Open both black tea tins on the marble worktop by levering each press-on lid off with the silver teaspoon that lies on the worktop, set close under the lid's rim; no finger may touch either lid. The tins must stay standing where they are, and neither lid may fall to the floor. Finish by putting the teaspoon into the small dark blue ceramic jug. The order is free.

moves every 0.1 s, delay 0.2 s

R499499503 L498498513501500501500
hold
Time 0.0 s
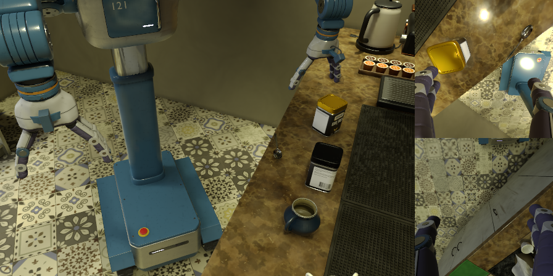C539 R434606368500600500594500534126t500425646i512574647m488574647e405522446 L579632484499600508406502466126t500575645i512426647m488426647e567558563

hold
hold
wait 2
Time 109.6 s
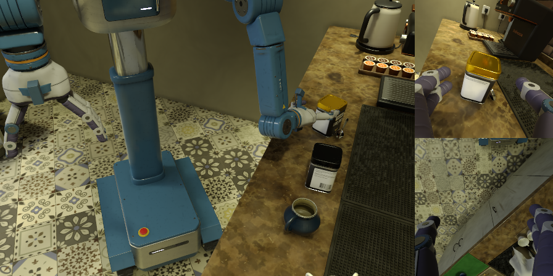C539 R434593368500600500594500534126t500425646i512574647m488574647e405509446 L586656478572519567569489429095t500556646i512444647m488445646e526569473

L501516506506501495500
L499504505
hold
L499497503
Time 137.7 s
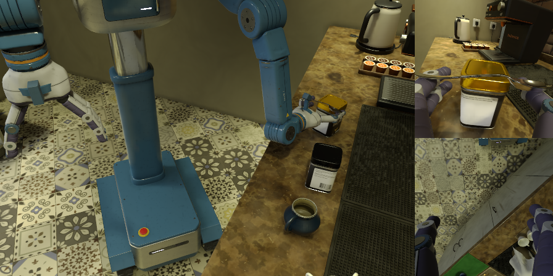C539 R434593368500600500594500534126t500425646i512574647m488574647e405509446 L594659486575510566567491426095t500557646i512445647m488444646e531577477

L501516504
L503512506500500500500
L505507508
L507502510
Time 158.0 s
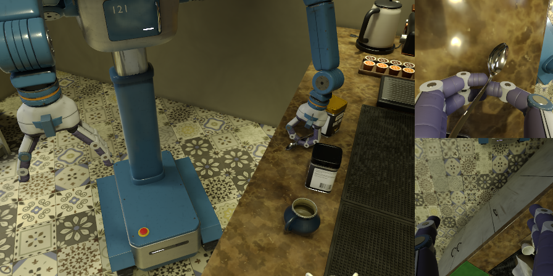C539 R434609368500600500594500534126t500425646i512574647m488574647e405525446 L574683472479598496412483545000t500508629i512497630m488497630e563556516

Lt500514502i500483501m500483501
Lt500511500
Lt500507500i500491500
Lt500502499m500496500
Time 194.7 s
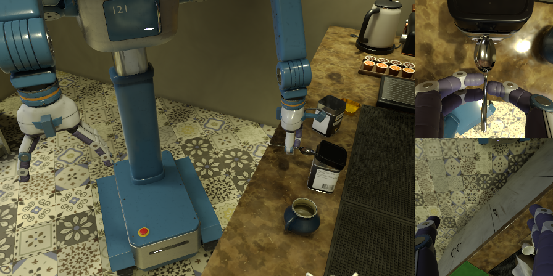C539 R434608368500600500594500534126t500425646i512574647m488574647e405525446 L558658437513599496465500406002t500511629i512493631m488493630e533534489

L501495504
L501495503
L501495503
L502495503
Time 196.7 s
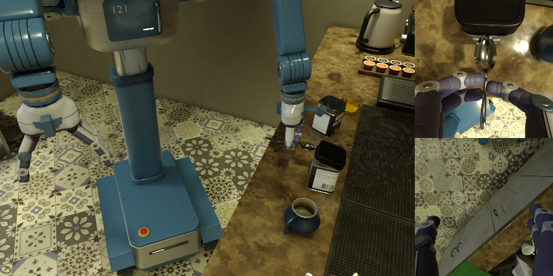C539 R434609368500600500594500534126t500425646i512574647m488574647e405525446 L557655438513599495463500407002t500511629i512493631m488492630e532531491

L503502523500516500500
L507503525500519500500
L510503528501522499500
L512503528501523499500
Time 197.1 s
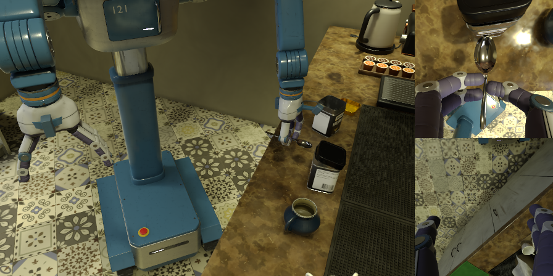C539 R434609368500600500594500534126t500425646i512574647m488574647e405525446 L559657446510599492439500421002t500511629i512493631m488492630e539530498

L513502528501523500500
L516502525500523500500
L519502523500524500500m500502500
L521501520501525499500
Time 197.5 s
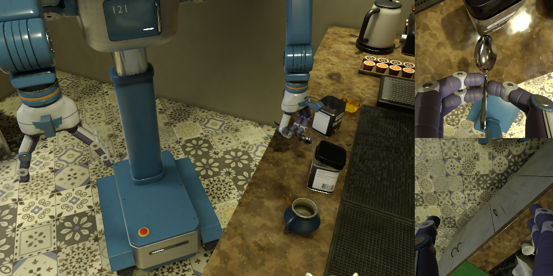C539 R434608368500600500594500534126t500425646i512574647m488574647e405525446 L564658453507599489418499442002t500511629i512493631m488492630e551533511

L521500518501525499500
L521499514501524500500
L521499510500523500500
L518499505500520500500
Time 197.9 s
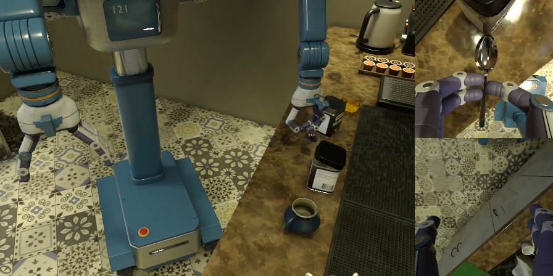C539 R434608368500600500594500534126t500425646i512574647m488574647e405525446 L573659458503599487403499475002t500511629i512493631m488491631e558539522

L514499502501516499500
L510498501501512499500
L507497502500509499500
hold
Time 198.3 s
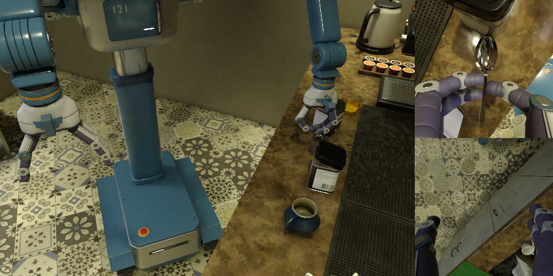C539 R434608368500600500594500534126t500425646i512574647m488574647e405525446 L580660457500599487400500500002t500511629i512493631m488491631e559541521

hold
L499497507500500500500
hold
hold
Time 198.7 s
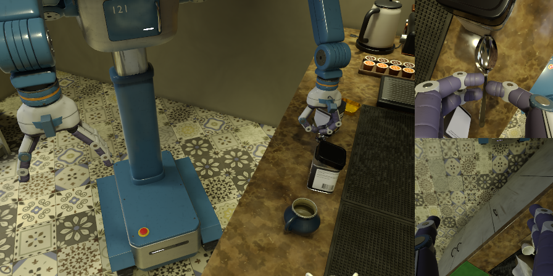C539 R434608368500600500594500534126t500425646i512574647m488574647e405525446 L581659456499599486400500504002t500511629i512493631m488491631e559542521

L499498504
L499498501
L499497501
L499496502
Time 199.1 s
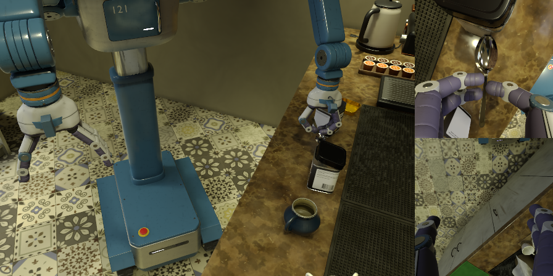C539 R434608368500600500594500534126t500425646i512574647m488574647e405525446 L581660455499599486400500504002t500511629i512493631m488491631e559541519

L499496504
L499495505
L499494506
L499494506
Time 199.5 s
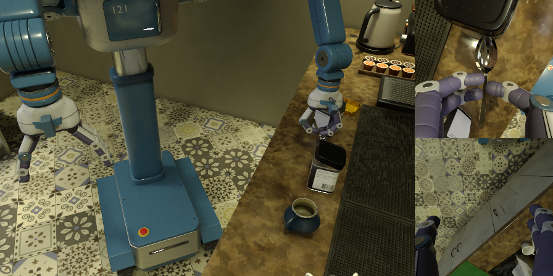C539 R434609368500600500594500534126t500425646i512574647m488574647e405525446 L581659454499599486400500504002t500511629i512493631m488491631e558541518

L499494506
L499493506t500496498i500502499m500504498
L499493506
L499493506
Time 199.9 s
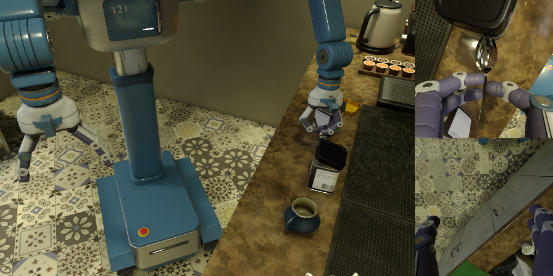C539 R434608368500600500594500534126t500425646i512574647m488574647e405525446 L581657453499599486400500505002t500511629i512493631m488492631e558540519

L499494505
L499494504
L498495503
L498495502
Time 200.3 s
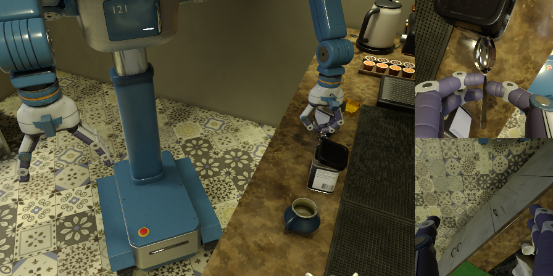C539 R434608368500600500594500534126t500425646i512574647m488574647e405525446 L581655453499599486400500504002t500511629i512492631m488492631e558539519

hold
hold
L499498507
hold
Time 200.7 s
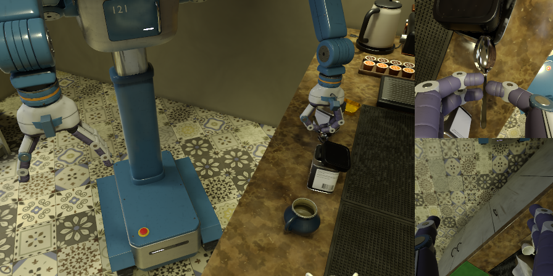C539 R434609368500600500594500534126t500425646i512574647m488574647e405525446 L580655452499599486400500504002t500511629i512492631m488492631e557539518

L498498507501498500500
L494497507504493500500
L490497508506487499500
L487496506507483500500
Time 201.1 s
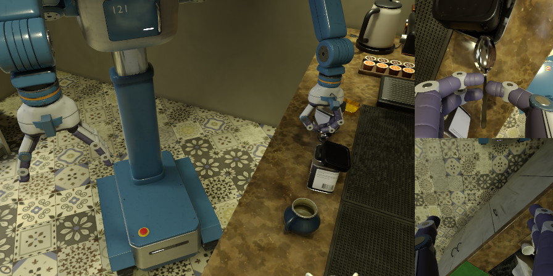C539 R434608368500600500594500534126t500425646i512574647m488574647e405525446 L579655452499599488400499500002t500511629i512492631m488492631e556538517

L488495503507481500500
L490495499507481501500
L492495496505483501500
L495496494503485501500
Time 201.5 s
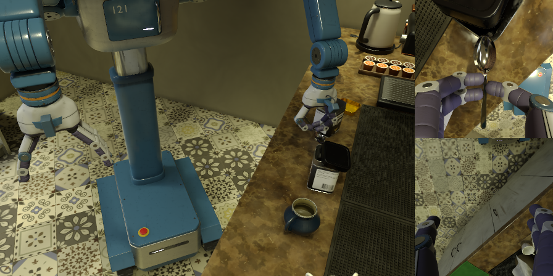C539 R434608368500600500594500534126t500425646i512574647m488574647e405525446 L574653451500600499404500472001t500511629i512492631m488492631e551536510

L497497494501487500500
L497495497500490500500
L498493500500492500500
L499492501500494499500
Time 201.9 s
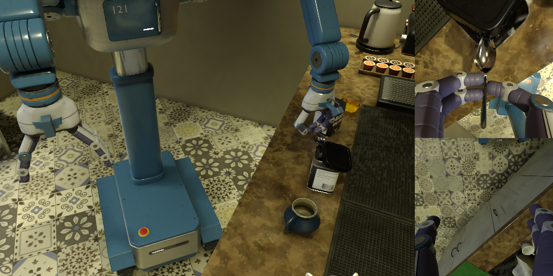C539 R434609368500600500594500534126t500425646i512574647m488574647e405525446 L573653448500600500410500457001t500511629i512492631m488492631e548535504

L500492501500495499500
L501491499500495500500
L502491497500495500500
L504493495500495500500
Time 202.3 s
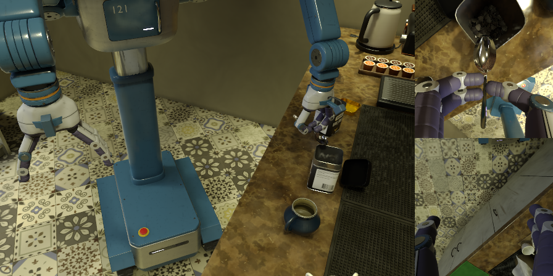C539 R434608368500600500594500534126t500425646i512574647m488574647e405525446 L572650446500600500413500450001t500511629i512492631m488492631e547534504

L506494493500495499500
L507496492500496499500
L507497492500497500500
L508498493500498500500
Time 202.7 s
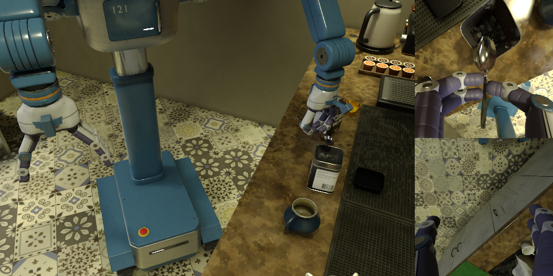C539 R434608368500600500594500534126t500425646i512574647m488574647e405525446 L575648441500600500417500445001t500511629i512492631m488492631e545535501

L508498494
L505498498
L502498502
hold
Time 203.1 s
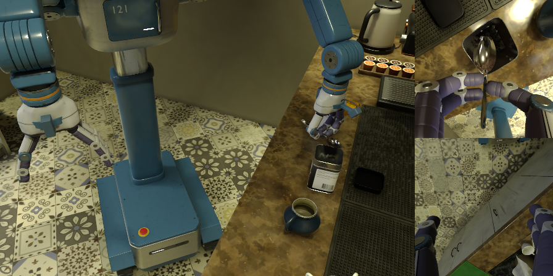C539 R434609368500600500594500534126t500425646i512574647m488574647e405525446 L577648437500600500417500444001t500511629i512492631m488492631e544537498

hold
L496490509
L492481513
L490473517500500499500
L490471518501502498500
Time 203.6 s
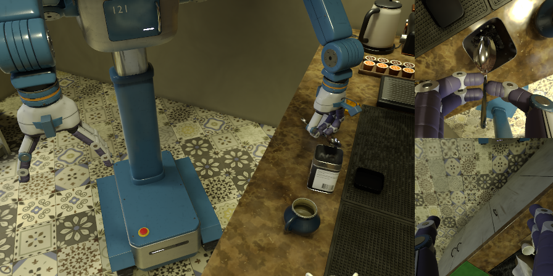C539 R434609368500600500594500534126t500425646i512574647m488574647e405525446 L576644439500600500417500444001t500511629i512492631m488492631e544534501

L500480512504510494500
L511492503507518490500
L517501494509524488500
L519504489510526488500
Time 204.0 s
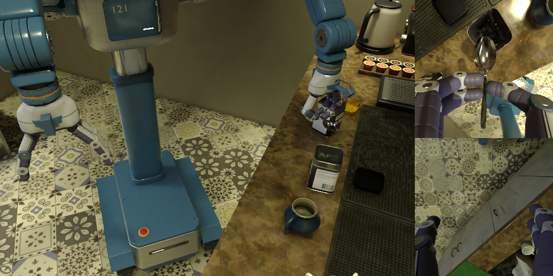C539 R434608368500600500594500534126t500425646i512574647m488574647e405525446 L576636442508600503410509456001t500511629i512492631m488492631e542528504

L518504487510527487500
L515503487510528487500
L512502486511528488500
L510503483512527488500
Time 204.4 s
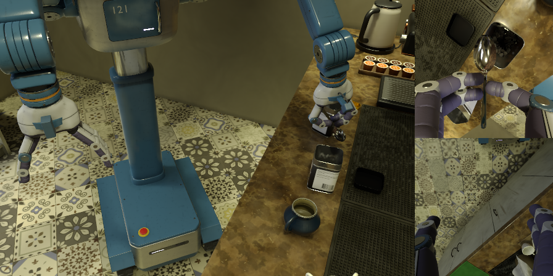C539 R434609368500600500594500534126t500425646i512574647m488574647e405525446 L584638436528595511404529497001t500511629i512492631m488492631e536533493

L507504481512527489500
L505504479513527490500
L502503478514527489500
L498503477514527489500
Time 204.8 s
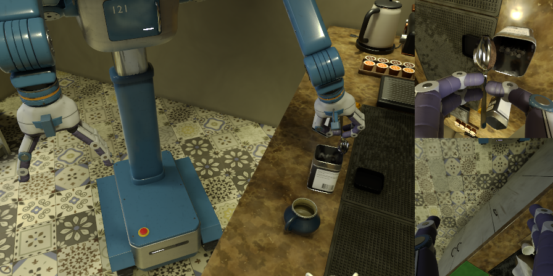C539 R434609368500600500594500534126t500425646i512574647m488574647e405525446 L588641425549586512420539546001t500511629i512492631m488492631e530540483

L495504476514527490500
L492504474514527490500
L489505473515527490500
L486507474515526490500
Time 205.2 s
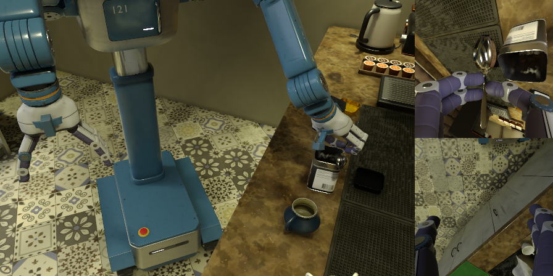C539 R434608368500600500594500534126t500425646i512574647m488574647e405525446 L587642415563577508447536577001t500511629i512492631m488492631e522548475

L482509475515526491500
L478510475516526491500
L474510475517526490500
L472510477516524490500
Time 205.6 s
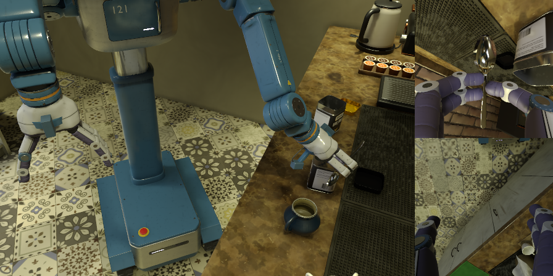C539 R434608368500600500594500534126t500425646i512574647m488574647e405525446 L579647400575566497490516598001t500511629i512492631m488492631e514558469

L481507488510515494500
hold
hold
L499501510
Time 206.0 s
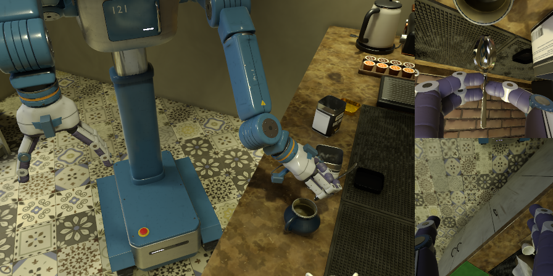C539 R434609368500600500594500534126t500425646i512574647m488574647e405525446 L573649392579561490509505600001t500511629i512492631m488492631e508565466

hold
hold
L494506508503503499500
L490510506504505499500
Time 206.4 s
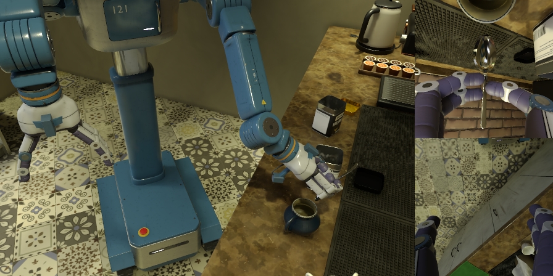C539 R434609368500600500594500534126t500425646i512574647m488574647e405525446 L573648392579560490509506599001t500511629i512492631m488492631e508564466

L487515505505506498500
L486517505505505498500
L486522508504504499500
L487525511503502499500
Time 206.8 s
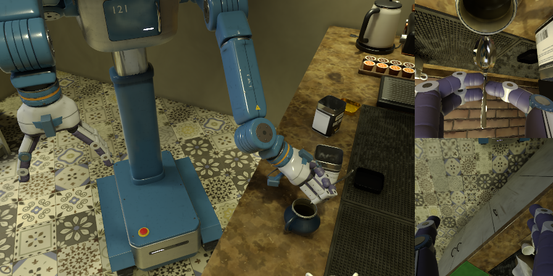C539 R434608368500600500594500534126t500425646i512574647m488574647e405525446 L569653390580559487516501599001t500511629i512492631m488492631e506568466

L488523512
L489519513
L490515513
L492512514
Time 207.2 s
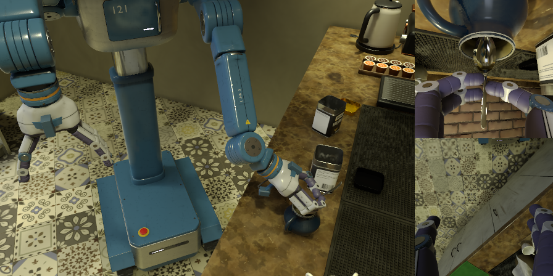C539 R434609368500600500594500534126t500425646i512574647m488574647e405525446 L565662390580558486518500598001t500511629i512492631m488492631e504575465

L494509514
hold
hold
hold
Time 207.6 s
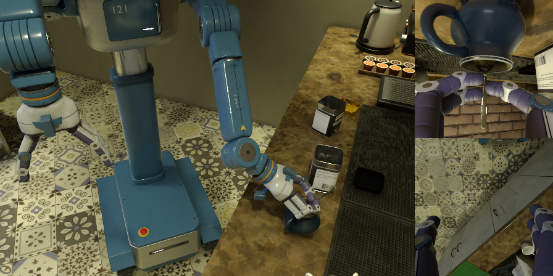C539 R434608368500600500594500534126t500425646i512574647m488574647e405525446 L564663390580558486518500598001t500511629i512492631m488492631e504577465

Lt500498499i500502499m500502499
L497504514503500501500t500501500i500501500m500501500
Lt500502500i500498500m500498500
Lt500504500i500495500m500495500
Lt500510500i500487500m500488500
Lt500515501i500484500m500484500
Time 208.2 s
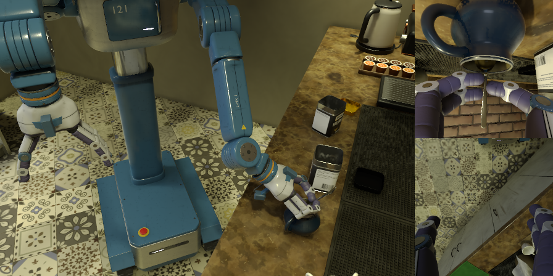C539 R434608368500600500594500534126t500425646i512574647m488574647e405525446 L564664390580559486517499598004t500513630i512491631m488491631e504577465

Lt500511501m500487500
hold
Lt500501500m500497500
Lt500500499
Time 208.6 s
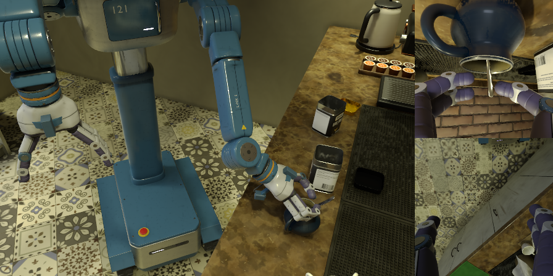C539 R434608368500600500594500534126t500425646i512574647m488574647e405525446 L564663390580559486518499598032t500526631i512476631m488477631e504577465

hold
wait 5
L489494513501500500500t500508502i500489506m500488506
L481482512t500512509i500487512m500487512
L478470510501500500500t500517514m500488511
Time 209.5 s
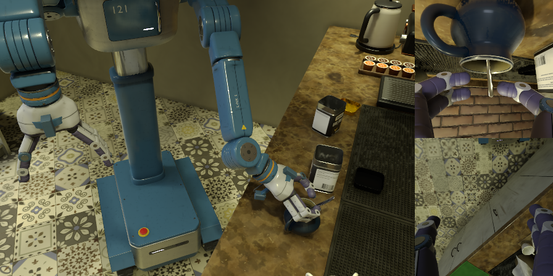C539 R434609368500600500594500534126t500425646i512574647m488574647e405525446 L562661390580558485518500598042t500529631i512470634m488470634e503575465

L479460509500500500500i500492508m500493508
L483451510i500495504m500495504
L487445509i500496502
L489447507i500498501
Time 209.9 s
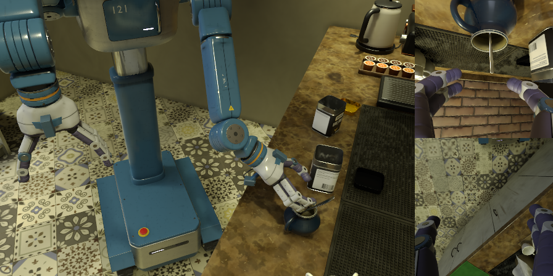C539 R434609368500600500594500534126t500425646i512574647m488574647e405525446 L555643391580558485518501598068t500544645i512458645m488459644e496557466

L491453505501500500500
L494471503
L497488502
hold
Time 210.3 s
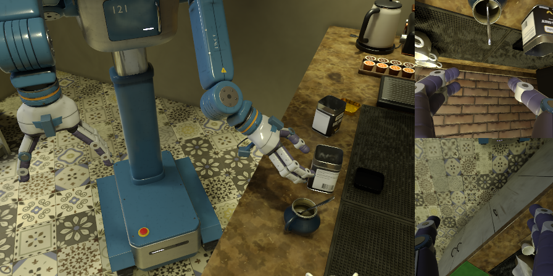C539 R434608368500600500594500534126t500425646i512574647m488574647e405525446 L552627393580558485518500598070t500544644i512457645m488458645e491543470

hold
hold
hold
L498498503
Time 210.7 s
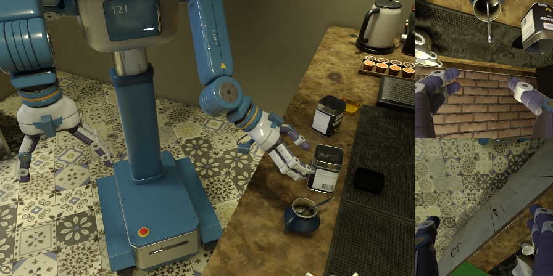C539 R434609368500600500594500534126t500425646i512574647m488574647e405525446 L552627392580558486518500598070t500544644i512457645m488458645e491543470

hold
hold
hold
hold
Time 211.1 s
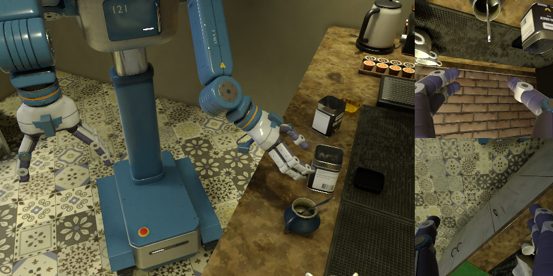C539 R434608368500600500594500534126t500425646i512574647m488574647e405525446 L552627393580558486518500598070t500544644i512457645m488458645e491543470

hold
hold
hold
hold
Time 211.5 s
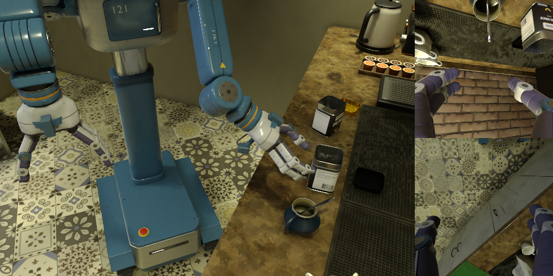C539 R434608368500600500594500534126t500425646i512574647m488574647e405525446 L552627393580558486518500598070t500544644i512457645m488458645e491543470

hold
hold
hold
hold
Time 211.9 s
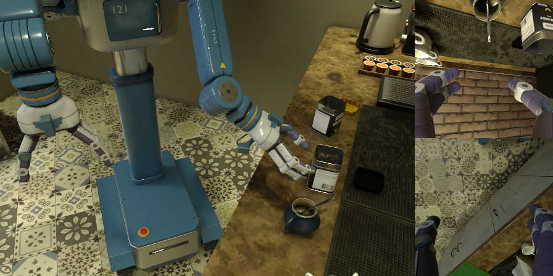C539 R434608368500600500594500534126t500425646i512574647m488574647e405525446 L552627393580558486518500598070t500544644i512457645m488458645e491543470

done
